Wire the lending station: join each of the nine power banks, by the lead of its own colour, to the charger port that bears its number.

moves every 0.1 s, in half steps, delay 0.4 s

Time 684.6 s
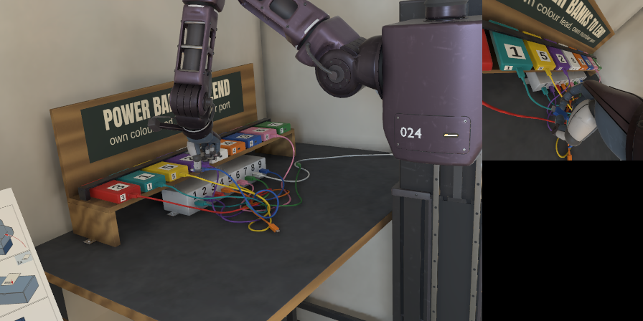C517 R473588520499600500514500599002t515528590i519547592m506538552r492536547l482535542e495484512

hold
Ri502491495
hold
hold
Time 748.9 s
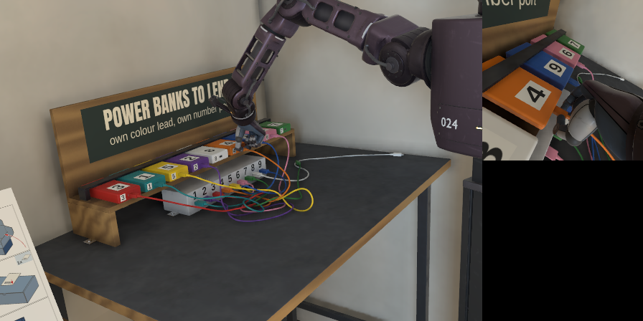C517 R494601593470595506562514577001t513529590i515548592m506538553r491536547l482535543e534507556

R488498500518500485500
R488498500520500485500
R490498502520498487500
R490498503502498500500
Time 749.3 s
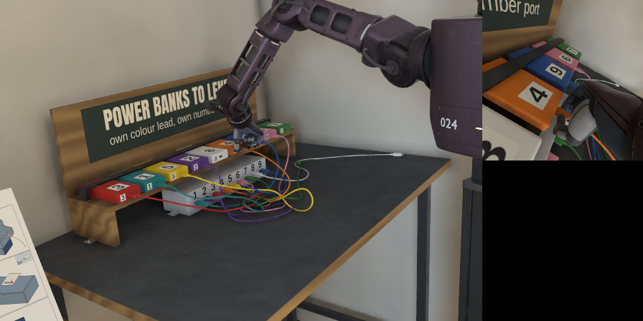C517 R494601594480596518563499578001t514529590i515548592m506538553r491536547l482535543e531510554

R492498503484500515500
R492498501484500515500
R492498501
hold
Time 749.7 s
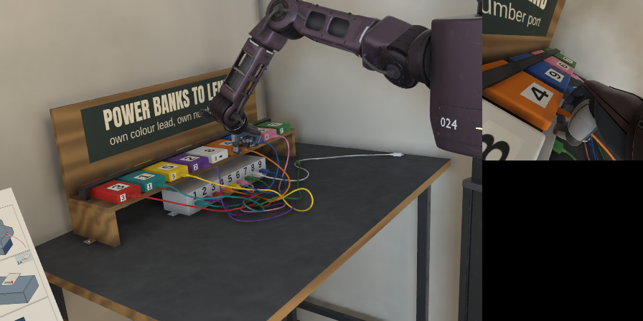C517 R494601594486595527562487578001t514529590i515548592m506538553r491536547l482535543e528513553

hold
hold
hold
R490498502
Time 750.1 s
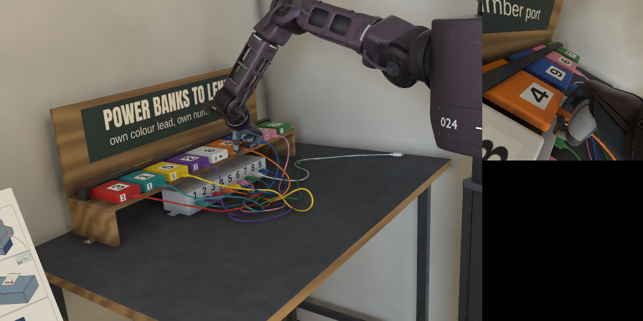C517 R493601594480596520563497578001t514529590i515548592m506538553r491536547l482535543e530510554

hold
R488498502
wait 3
R490498503t503507497i502492496
R493498505t500499500i500499500
R495500505t500498500i500502500
R498500502t500496500i499504500
R504500497t501494500i499508500m500499502r500500501l500500501
R506498497t501494500i499509500m500499505r501497503l500499504
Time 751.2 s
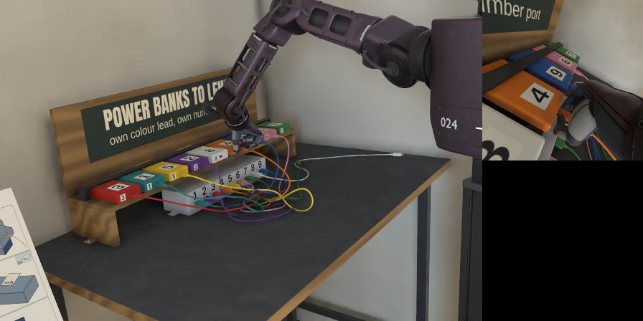C517 R493601594480596520563497578001t513529590i516548592m506538553r491536547l482535543e530511555

R505492495t501498500i499508499m500498506r500499504l500499503
R507488495i500502499m500499506r500498504l501499505
R511488490497500496500i500499500m500500505r500500506
R514488486493500495500t500501500l501499503
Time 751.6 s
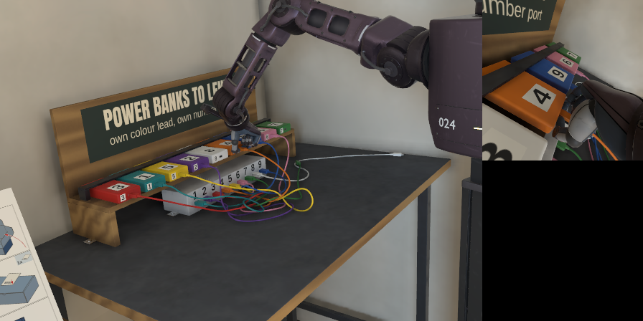C517 R493601595480596520562497578009t513523591i515553592m506537554r491536547l481535543e530510554

R521486481489500492500l500499502
R527484478486498490500i500499500l500500501
R527484478488498490500l500500501
R521488481491500493500
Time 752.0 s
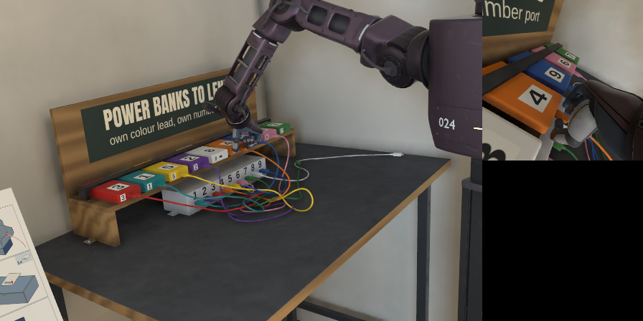C517 R494600594482597519562497578011t514522591i514557591m506536561r492534553l482533548e531507554

R512494488
R505498495498500498500
hold
hold
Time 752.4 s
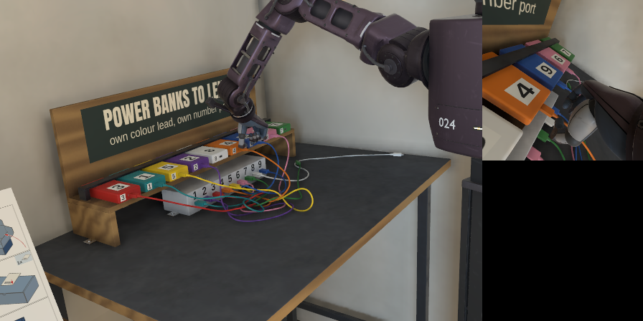C517 R500597589488599510561500579010t514523591i514556592m506536562r492534555l482533550e534502553

R509492491497500496500
R520486483495500493500
R532476473492500489500
R540472468490500487500
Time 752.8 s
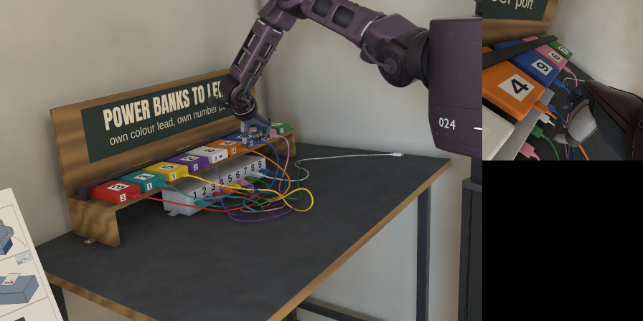C517 R501596588489599508562501579010t514523591i514556592m506536562r492534555l482533550e534502553

R534476472492500487500
R525484480495500491500
R512492488
R505496495498500498500
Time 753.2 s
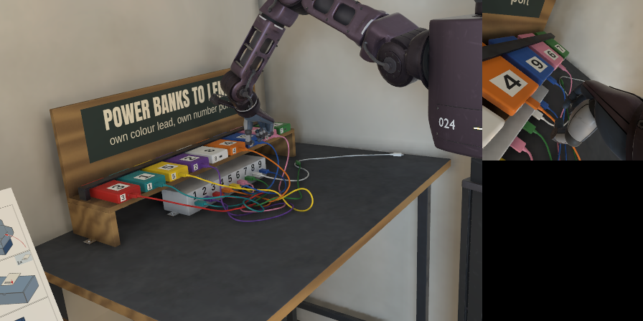C517 R506593584494600504562500579010t514523591i514556592m506536562r492534555l482533550e537497552

hold
hold
hold
Rt501498503i500504505m499500504
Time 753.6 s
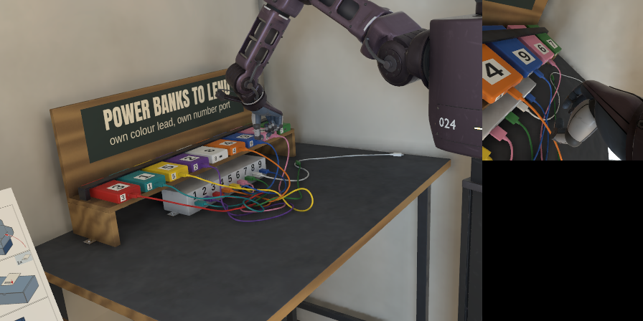C517 R510590581500600500561500579010t514523591i514556592m506536562r492534555l482533550e538494551

Rt501489511i500514512m499504519
Rt501476514i501526513m499520536
Rt499472510i503528507m500546538
Rt498477503i505517502m500546525
Rt498487499i505508499m502536508
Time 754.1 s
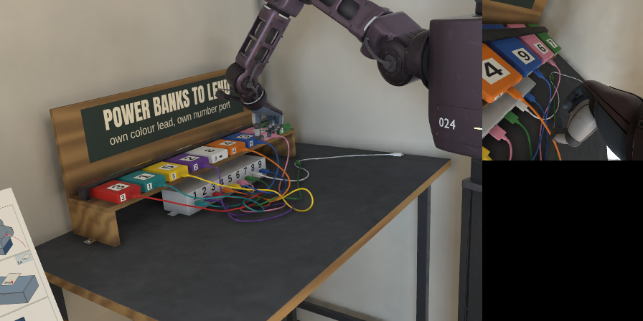C517 R510590581500600500561500579015t515520594i514561597m505536568r492534555l482533550e538494551

hold
Rm501507499
hold
Rm500501500 B499500500
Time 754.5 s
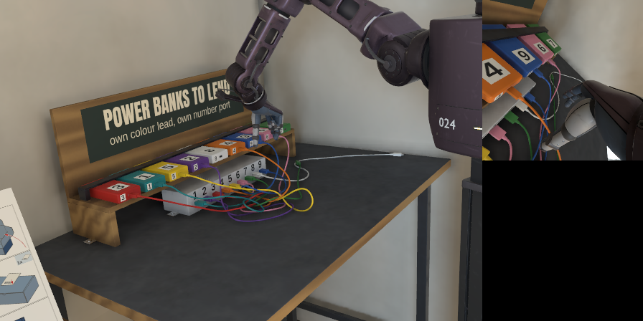C517 R510590581500600500561500579080t513492604i518588605m505583606r492534555l482533550e538494551

B491500500
B477501500
B463501500
B453501500
